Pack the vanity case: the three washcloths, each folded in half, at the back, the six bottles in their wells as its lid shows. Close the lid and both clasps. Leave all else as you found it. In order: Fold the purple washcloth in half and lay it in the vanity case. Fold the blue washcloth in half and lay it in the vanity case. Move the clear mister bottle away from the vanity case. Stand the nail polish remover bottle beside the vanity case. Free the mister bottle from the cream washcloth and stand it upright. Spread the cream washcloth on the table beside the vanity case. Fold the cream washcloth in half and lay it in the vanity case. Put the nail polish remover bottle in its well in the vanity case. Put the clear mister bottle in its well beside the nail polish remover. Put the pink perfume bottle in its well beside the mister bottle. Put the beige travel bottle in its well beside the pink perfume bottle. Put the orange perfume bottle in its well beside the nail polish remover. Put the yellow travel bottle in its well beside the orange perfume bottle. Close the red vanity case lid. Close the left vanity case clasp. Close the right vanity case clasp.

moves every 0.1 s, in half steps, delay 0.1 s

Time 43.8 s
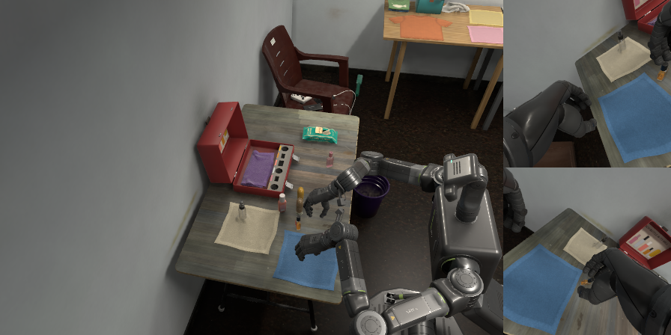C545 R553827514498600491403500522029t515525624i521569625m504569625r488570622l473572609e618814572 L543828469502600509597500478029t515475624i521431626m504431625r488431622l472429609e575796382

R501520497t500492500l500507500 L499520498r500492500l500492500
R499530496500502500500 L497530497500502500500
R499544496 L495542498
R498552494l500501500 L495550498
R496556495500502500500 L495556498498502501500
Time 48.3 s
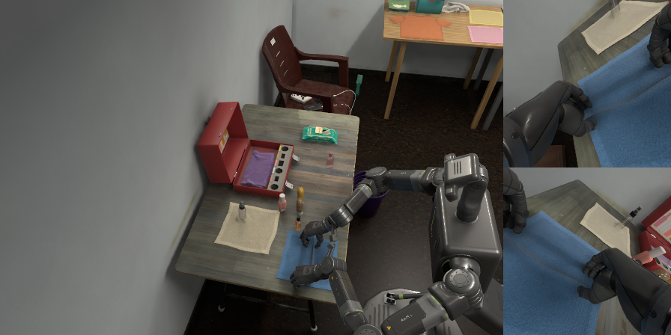C545 R551877511498600492403500525024t515527624i521566625m504565625r488562622l472565609e629837568 L540877468502600509597500475024t515474624i521437626m504434625r488436622l472432610e581821381

Rt500505500i500496500m500496501r500494499l500495500 Lt500495500i500506500m500505500r500505500l500506500
Ri500496500m500496500r500494499l500495500 Lt500495500i500506500r500505500l500506500
Rt500504500i500495500m500496500r500494500l500495500 L502502499t500495500i500507500m500504501r500505500l500506500
Rt499505500i500495500m500496500r500495500l501495500 Lt500494499i500507499m499504500r500505500l501506500
Rt499505500i500495500m500496501r500495500l501495500 Lt500493500i500508499m499505500r500506500l501506500
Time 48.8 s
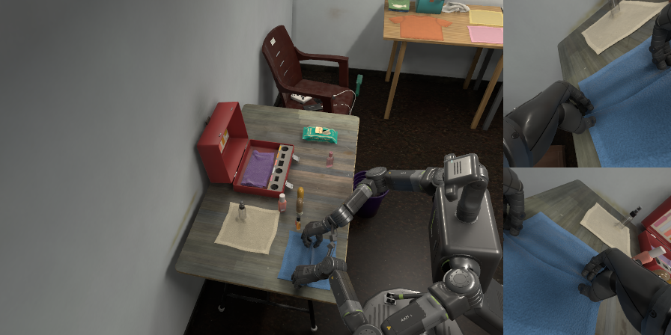C545 R551877511498600491403500525013t516532624i521560625m504559625r488554622l472558609e629837568 L540877468502600509597500475012t515469625i521444626m504440626r488444622l472440610e581820381

Rt500505500i500495500m500496501r500494500l500495500 L502502499t500494500i500507499m500505500r500506500l500506500
Rt500506500i500495500m500496501l500495500 Lt500493499i500507498m500505500r500506500l500506499
Rt500507499i500494500m500495500l500495500 Lt500493499m500505500r500505500l500506499
Ri500493499m500495500 L502502499t500495499i500502500m500506500
Rt500504499i500492499m500494500 Lm500506500
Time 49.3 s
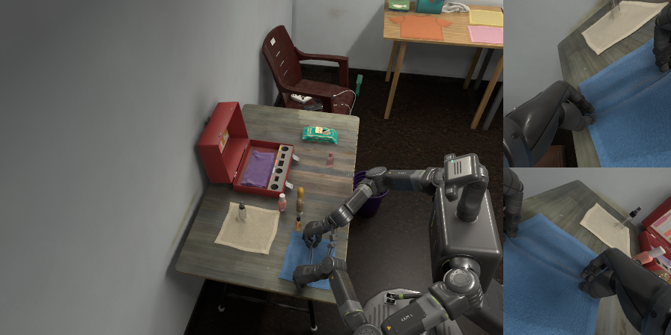C545 R551877511498600491403500525005t515534626i521554626m504553626r487548622l472549609e629837568 L540877468502600509597500475004t515467626i522450626m504447626r488453622l472450609e581820381

R503504501t500513496m500497498 Li499502499m500507499
Rt502531488i498484494m501493496 L504502499t501485496i499507498m501503498
Rt505546476i497477488m501489493 Lt503468487i498516493m501507495
R503502501t506550472i498475487m501487493 Lt506454476i497524488m501511493
R503502501 L501500497t507453472i498526486m501513492
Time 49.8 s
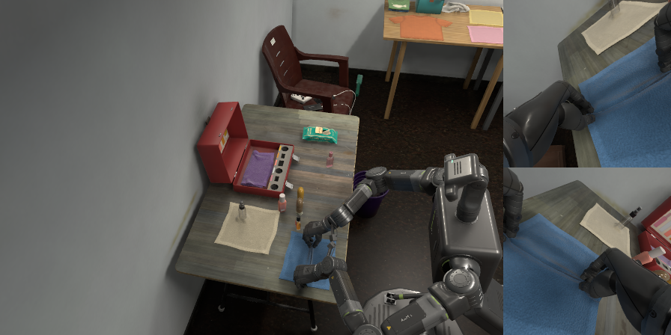C545 R551877511498600491403500525002t515535626i521552626m505552626r487548622l472549609e629837568 L540877468502600509597500475001t514465625i519449625m504448626r488453622l472451609e581820381

Lt507454473
Ri497473486m501486493 L499502498
L500502500
Rt506548472m502485492 Lt506454473i497527486m501514493
Rt506549472i496472486
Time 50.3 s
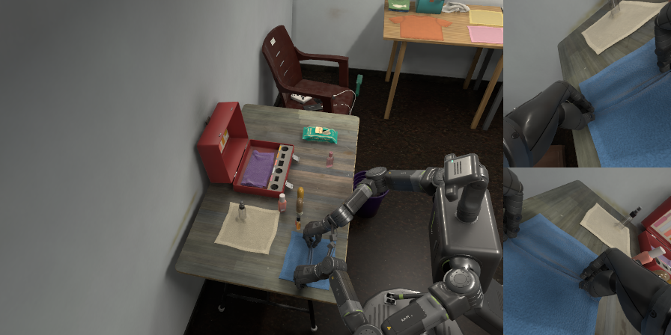C545 R551877511498600491403500525001t516536626i522552626m502551626r488547622l472549609e629837568 L540877468502600509597500475000t515463625i521450626m504448626r488453622l472451609e581820381

R503502501
L502500499m501514492
R503502501 Li497526486
hold
Lt506453473
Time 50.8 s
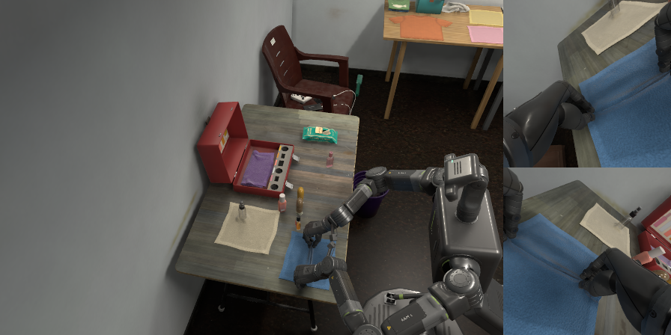C545 R551877511498600491403500525001t516536626i522552626m503552626r488547622l472549609e629837568 L540877468502600509597500475000t515462625i521450625m502450625r488453622l472451609e581820381

hold
R503500501 L500502500
Lm503513493
R501502502
hold
R503502501
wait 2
R503498501 L502496499
R503490501 L502488499
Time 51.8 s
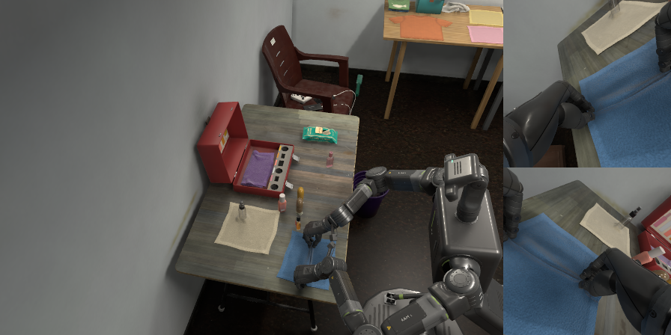C545 R551877511498600491403500525001t516536626i522552626m503552626r488547622l472549609e629837568 L540877468502600509597500475000t516462625i521450626m503450626r488453622l472451609e581821381

R503476501 L502476499
R502462499 L502462499
R504450499 L504448499500502500500
R504442499 L504440499
R502436499 L504436501
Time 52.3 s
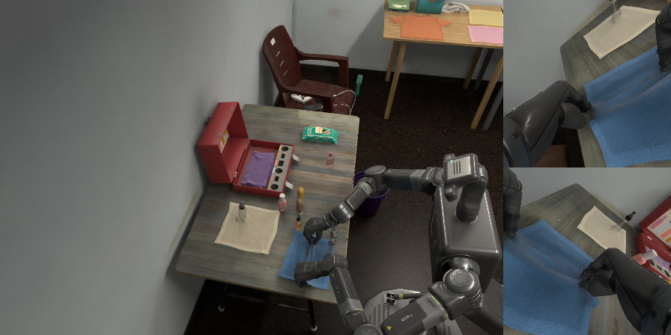C545 R552870511498600491403500525001t516536626i522552626m503552626r488547622l472549609e628835569 L540870468502600509597500475000t516462625i521450626m503450626r488453622l472451609e580818380

R502434499 L504434501e489466499
R504434499 L502434499
R504434501e480468503 L504434499
R506436500 L506434500
R506436500 L508434499
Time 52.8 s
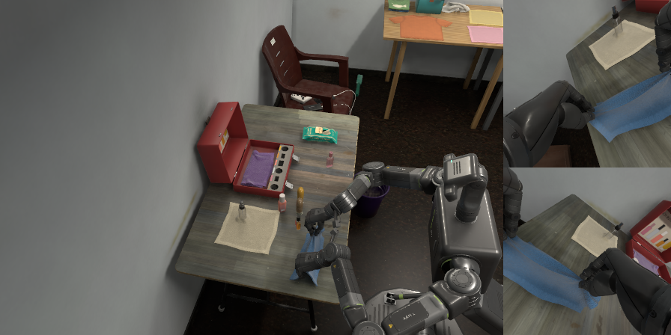C545 R552852511498600492403500525001t516536626i522552626m503552626r488547622l472549609e622826570 L541851468502600509597500475000t516462625i521450626m503450626r488453622l472451609e578808379

R510434499 L511434501
R513436500 L515436501
R517436500 L518436502
R520436502 L520438502e494464506
R520436502500498500500 L522438501500498500500
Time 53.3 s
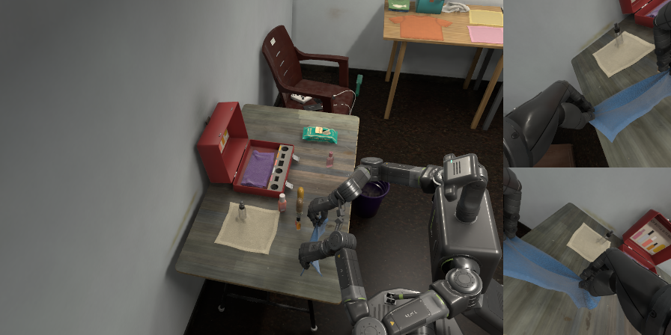C545 R555837511498600492403500525001t516536626i522552626m503552626r488547622l472549609e619821570 L543836468502600508597500475000t516462625i521450626m503450626r488453622l472451609e576802380

R520438502e489454510 L523438500
R522440501e492436520 L524440502
R520442502500498500500e498426524 L524442502
R518448502e501432521 L522448501500498500500
R515460501e503448514 L515458501
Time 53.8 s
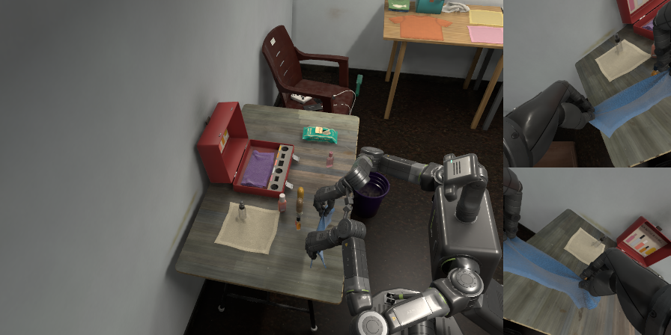C545 R560821511498600492403500524001t516536626i522552626m503552626r488547622l472549609e617807573 L549821468502600509597500475000t516462625i521450626m503450626r488453622l472451609e575794382

R511472501e503468508 L511472501
R506482500 L506482500
hold
R502496499
hold
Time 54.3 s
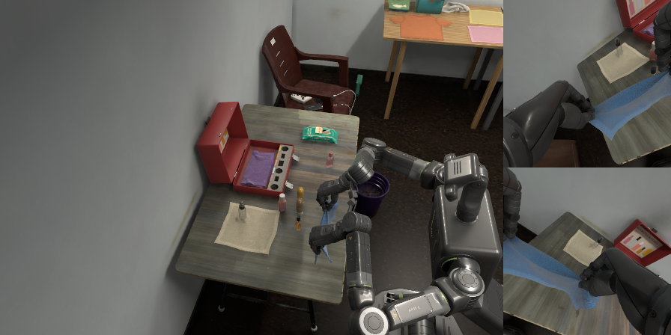C545 R562814512498600491403500524001t516536626i522552626m503552626r488547622l472549609e617799575 L551814469502600509597500476000t516462625i521450626m503450626r488453622l472451609e575790383

hold
hold
hold
hold
B501498500
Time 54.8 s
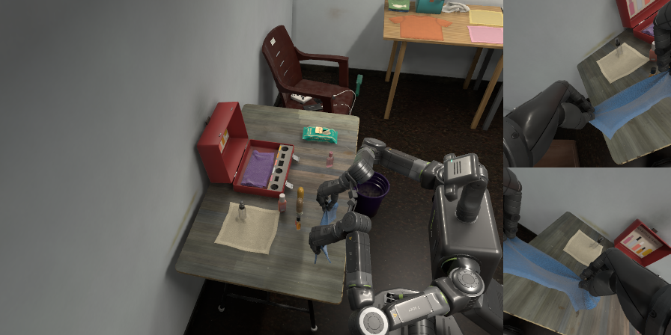C545 R562814511498600491403500524001t516536626i522552626m503552626r488547622l472549609e617799575 L551814469502600509597500476000t516462625i521450626m503450626r488453622l472451609e575790383

B504493500
B507486500
L502498506 B511479500
L503498508 B515472500
B518465499
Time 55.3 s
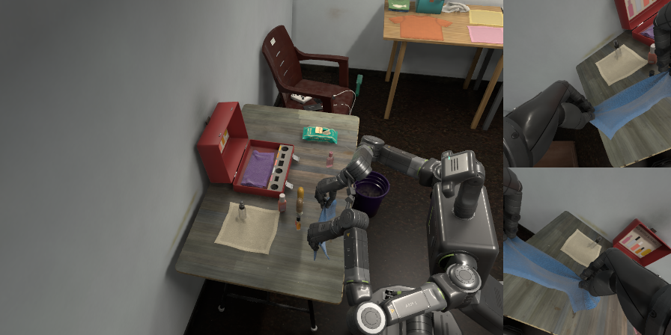C545 R560814517498600492403500523001t516536626i522552626m503552626r488547622l472549609e616799581 L550814474502600509597500476000t516462625i521450626m503450626r488453622l472451609e573790389

B521460499
B524454500
B526450500
B528446500
B530443499
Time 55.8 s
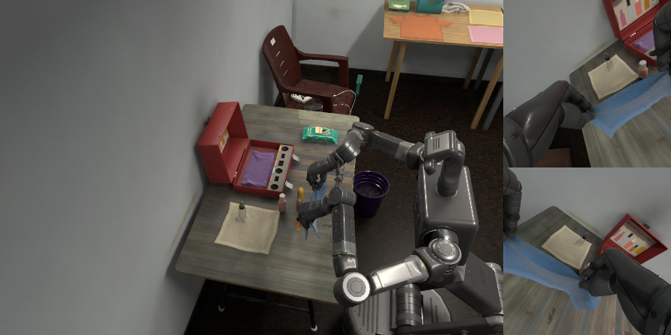C545 R554814542498600492403500524001t516536626i522552626m503552626r488547622l472549609e610799606 L543814499502600509597500476000t516462625i521450626m503450626r488453622l472451609e567790414

B531439499
B532438499
B533437500
B533438500
B532437500
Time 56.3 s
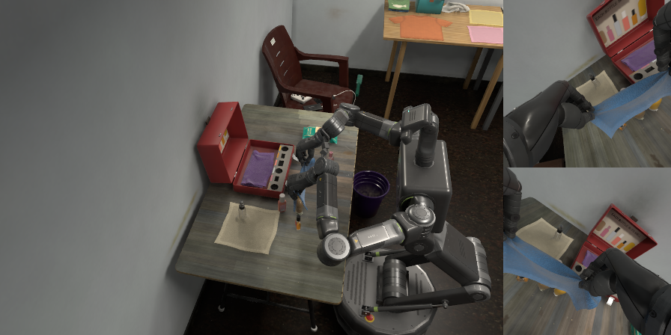C545 R545814579498600491403500524001t516536626i522552626m503552626r488547622l472549609e601799642 L534814536502600508597500476000t516462625i521450626m503450626r488453622l472451609e557790450

B531439499
B530441499
B529445499
B527449500
B524454500
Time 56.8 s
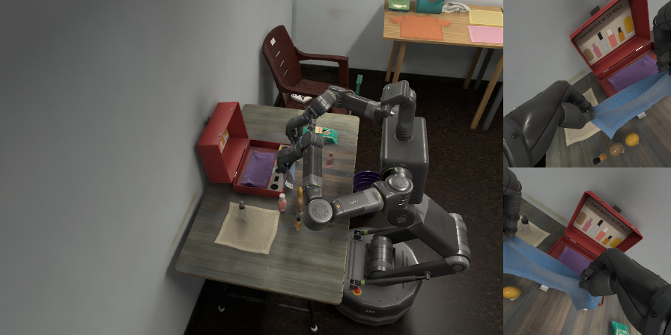C545 R536814615498600491403500524001t516536626i522552626m503552626r488547622l472549609e592799678 L526814572502600508597500476000t516462625i521450626m503450626r488453622l472451609e548790486

B522458500
B519464499
B516470499
B512476500
B508483500
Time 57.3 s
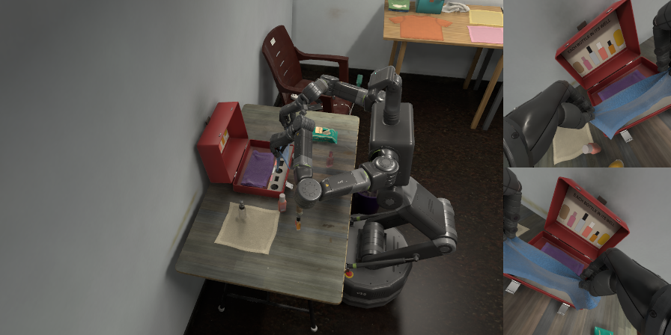C545 R530814639498600491403500524001t516536626i522552626m503552626r488547622l472549609e586799702 L519814596502600508597500476000t516462625i521450626m503450626r488453622l472451609e542790510

B505491500
hold
hold
hold
hold
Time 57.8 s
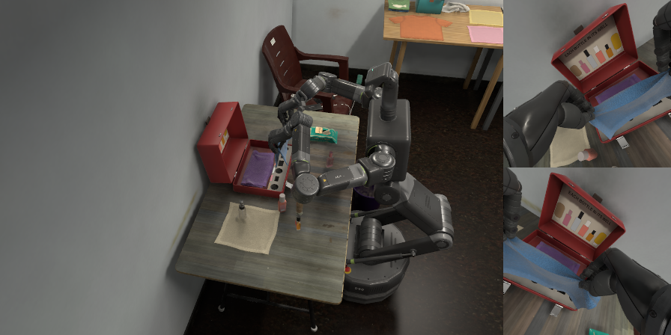C545 R529814643498600491403500524001t516536626i522552626m503552626r488547622l472549609e585799707 L518814601502600509597500476000t516462625i521450626m503450626r488453622l472451609e541790515

hold
hold
hold
hold
hold
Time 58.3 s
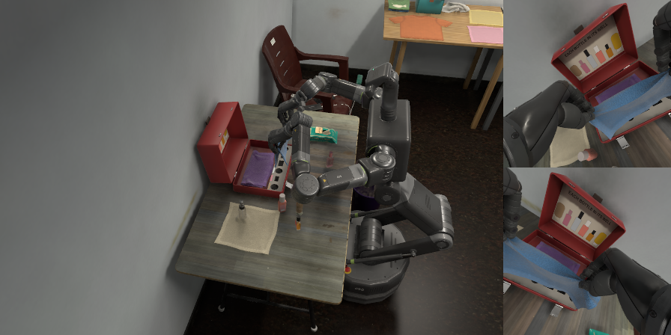C545 R529814644498600491403500524001t516536626i522552626m503552626r488547622l472549609e585799707 L518814601502600509597500476000t516462625i521450626m503450626r488453622l472451609e541790515

hold
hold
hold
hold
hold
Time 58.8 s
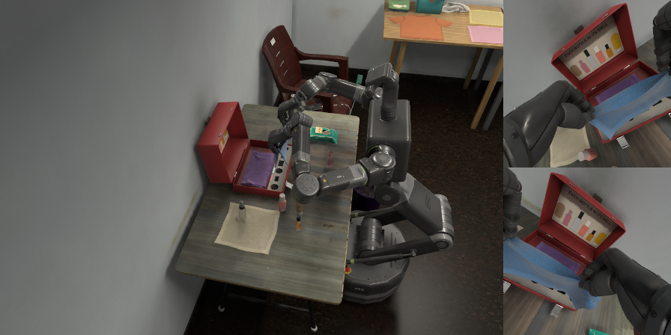C545 R529814644498600491403500524001t516536626i522552626m503552626r488547622l472549609e585799707 L518814601502600509597500476000t516462625i521450626m503450626r488453622l472451609e541790515

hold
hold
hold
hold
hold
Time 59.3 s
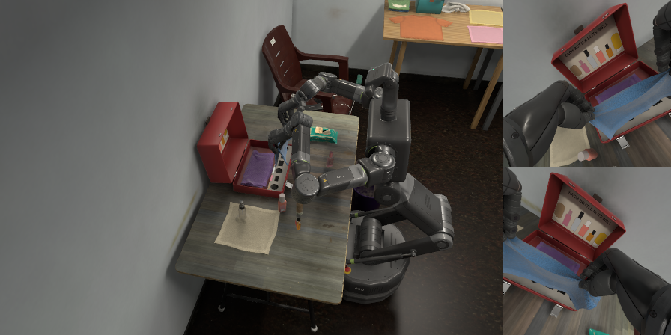C545 R529814644498600491403500524001t516536626i522552626m503552626r488547622l472549609e585799707 L518814601502600509597500476000t516462625i521450626m503450626r488453622l472451609e541790515

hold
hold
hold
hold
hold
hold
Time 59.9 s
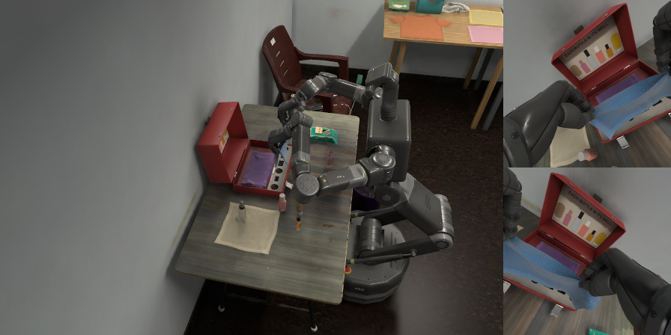C545 R529814644498600491403500524001t516536626i522552626m503552626r488547622l472549609e585799707 L518814601502600509597500476000t516462625i521450626m503450626r488453622l472451609e541790515

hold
R502500499 L502500499
R502504499 L502504499
R503510501 L502510499
R501514502 L500516500
R501520502 L501522502
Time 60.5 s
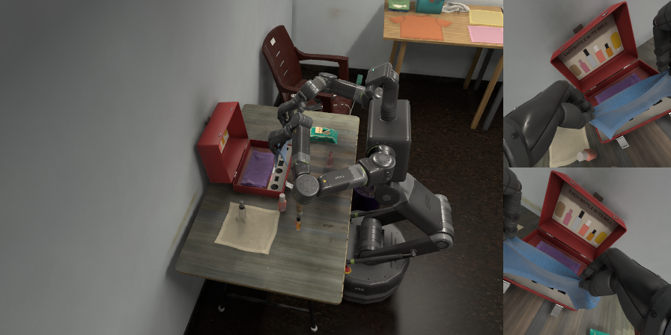C545 R529816644498600491403500524001t516536626i522552626m503552626r488547622l472549609e585800707 L518816601502600509597500476000t516462625i521450626m503450626r488453622l472451609e541791515

R501526502 L501526502
R501528504 L501528502
R501528504 L500528500
R499530503 L502530499
R501530502500498500500 L500530500500498500500
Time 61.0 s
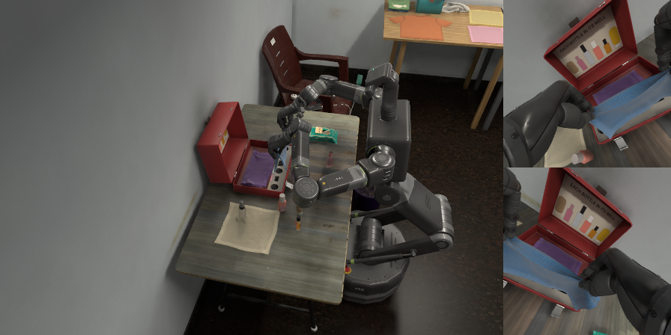C545 R528825645498600491403500524001t516536626i522552626m503552626r488547622l472549609e587805708 L518824601502600509597500476000t516462625i521450626m503450626r488453622l472451609e541796514

R499528504 L501530502
R499530504 L501528502
R499530504 L501530502
R501530502 L498530501
R499528503 L498530501
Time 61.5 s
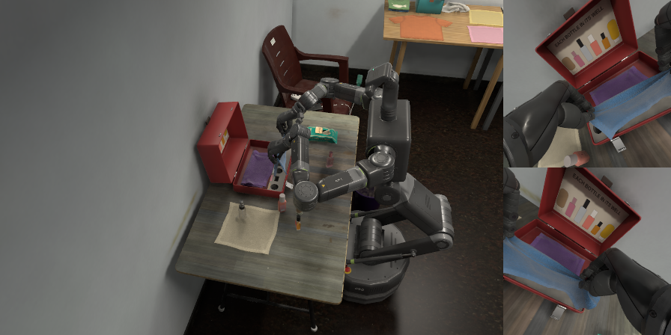C545 R528832646498600491403500523001t516536626i522552626m503552626r488547622l472549609e590809709 L517832602502600509597500476000t516461625i521450626m503450626r488453622l472451609e542800514

R495526504 L496528499
R493526505 L492526501e502506499
R489524504 L488524502
R485524505 L484522503
R482522504 L482522504
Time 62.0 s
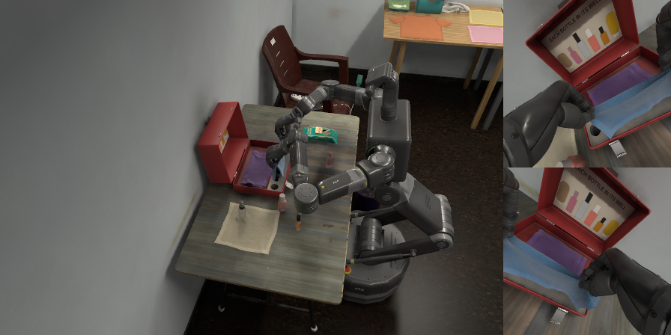C545 R525841647498600491403500523001t516536626i522552626m503552626r488547622l472549609e591813710 L514840603502600509597500476000t516461625i521450626m503450626r488453622l472451609e542803514

R482520504 L482522504
R482520504 L482522504
R481520507e499502498 L480520505
R480520505 L479518505
R479518505500500500500 L479518505500500500500
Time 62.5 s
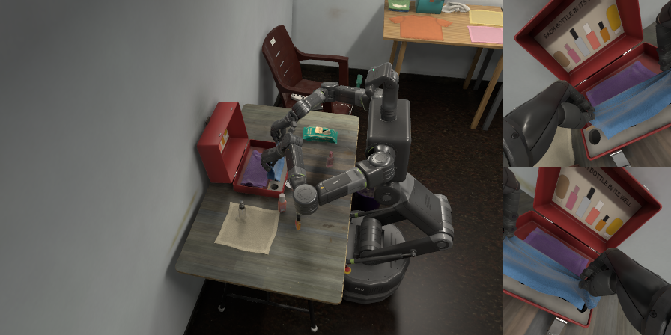C545 R520846648498600491403500523001t516536626i522552626m503552626r488547622l472549609e591815709 L509846604502600509597500476000t516461625i521450626m503450626r488453622l472451609e542806515

R479518505499500498500 L478518503499500498500
R477518506499500498500 L476518504499500498500
R477518506499500498500 L477518506499500498500
R477516506499500498500 L477516506499500498500
R477516506499500498500 L479516505499500498500
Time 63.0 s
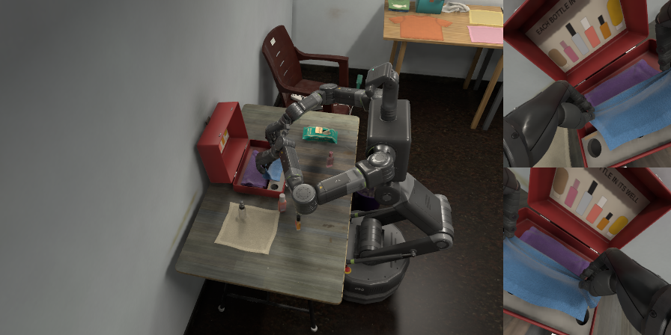C545 R512852649500600491403502523001t516536626i522552626m503552626r488547622l472549609e589817706 L502852606505600508597497476000t516461625i521450626m503450626r488453622l472451609e542809518

R477516508499498496500 L478516503499500498500
R477516506 L476516504499500496500
R477516506499500498500 L475516507
R475516507501500497500 L477516506499500498500
R475514507501500496500 L476516504499500498500
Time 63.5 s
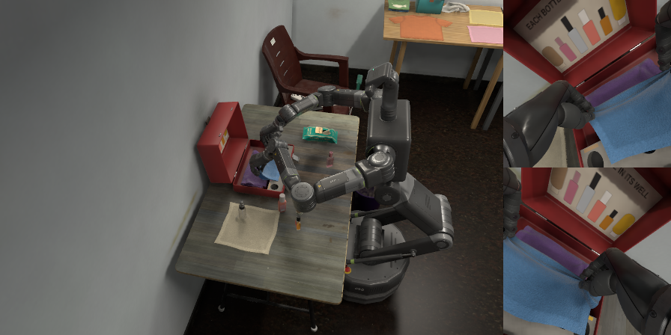C545 R506857651503599490403505523001t516536626i522552626m503552626r488547622l472549609e588818704 L496857607507599507597495476000t516461625i521450626m503450626r488453622l472451609e541810522

R477514506 L476514504499500496500
R477514506499500498500 L476514504499500496500
R477516506499500496500 L475514507e494498519
R475514507499500496500 L475516507499500498500
R475514509499500496500 L476514504499500496500
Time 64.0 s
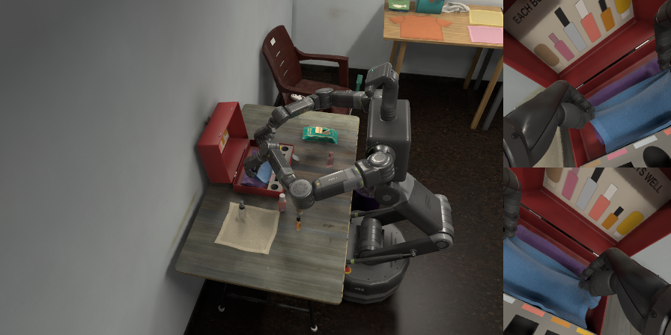C545 R499862653507599489403510522001t516536626i522552626m503551626r488547622l472549609e584819699 L488862609511599506597491476000t516461625i521449626m503450626r488453622l472451609e540811527

R477514506e486494484 L477516506501500496500
R477516506499500498500 L476516504
R477516506499500498500 L479516505499500498500
R479516505499500498500 L480516505499500496500
R482514504499500498500 L482514504
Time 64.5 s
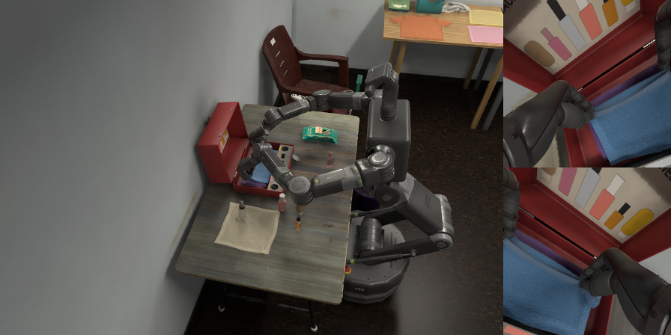C545 R492867654510599488403512522001t516536626i522552626m503551626r488547622l472549609e580819694 L482867610515599505596487476000t516461625i521449626m503450626r488453622l472451609e539812533

R486510503 L486510503
R492504503499500498500 L492506501500500500500
R496502501 L494502502i496528485
hold
hold
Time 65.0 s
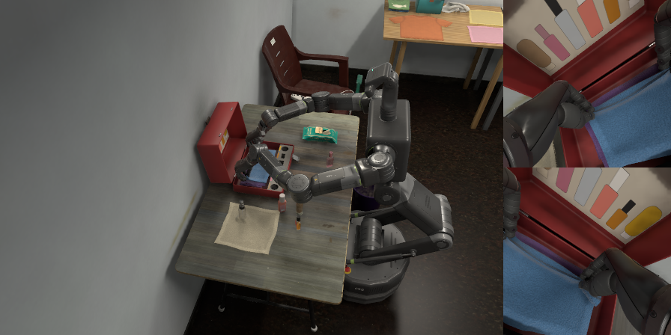C545 R490869655512599488403514522001t516536626i522552626m503551626r488547622l472549609e579819692 L479869611515599505596486476000t516461625i522449626m503450626r488453622l472451609e539813536

hold
Ri496473486l500501500 Li496527486
Rt503536482i497483492m502493495r499505500l499505501 Lt503468483i497517491m502506495r499494500l499495501
Rt500510495i499501498m501507499r500511500l498515501 Lt500493495i499498498m501492499r499487500l498488501
Rt498491499i499514500m501516500r499519500l499520500 Lt499512499i499485500m501485500r499480500l500482501
Rt497488499i498516500m500515500r501514500l501513500 Lt498516500i499482500m501485500r500484500
Rt498486500i497515499m500511500r501510500l501507499 Lt499517501i498484499m501487500r501491500
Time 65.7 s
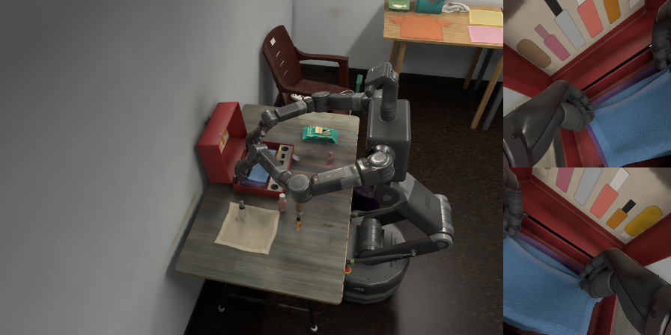C545 R490869655511599488403514522013t516534624i522561626m504563625r487562622l471566610e579819692 L479869611515599505596486476011t516465623i522439626m504439625r486437622l471436610e539813536

Rt500493500i498506499m500505500l501504499 Lt500507501i499495500m500494500l501495499
Rt500499500i499500499 Lt500501500m500495501
Rm500504500 Li500502500m500496501
Rt500501500 Lt500499500m500495501
Rm500504501 Li500501500
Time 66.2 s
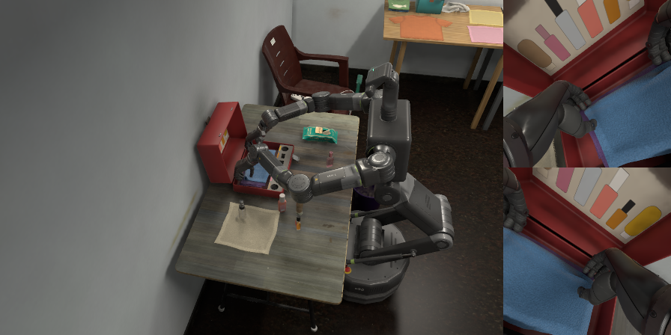C545 R490869655511599488403514522028t515525624i521569625m504567624r488569622l472571609e579819692 L479869611515599505596487476029t515475624i521431625m504433625r487431622l472429609e539813536

Rm500505502
L500500500499500498500m499494501
Rm500505501
R498498501m500505501 Lm499494502
R498494501 L497496499500500500500
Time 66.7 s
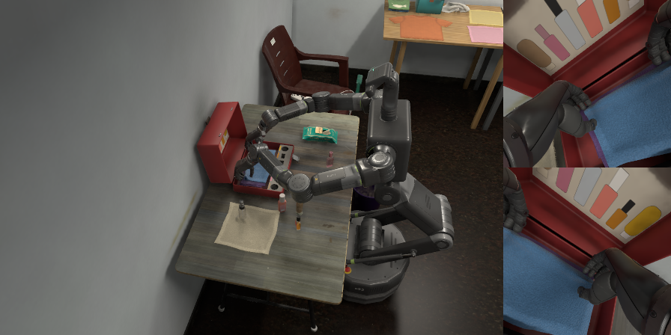C545 R490869655511599488403514522028t515525624i521569625m504567625r488569622l472571609e579819692 L480869611516599505596486476028t515475624i521431626m504433625r487431622l472429609e539813536

R498488501501498502500 L497490499m500494502
R498478501m499506501 L497478497501500502500m500494501
R500468500501500504500 L499468498499500504500
R505456496502500506500 L506458498500500506500
R511450496503500508500m500498500 L512450498502500506500m500502500
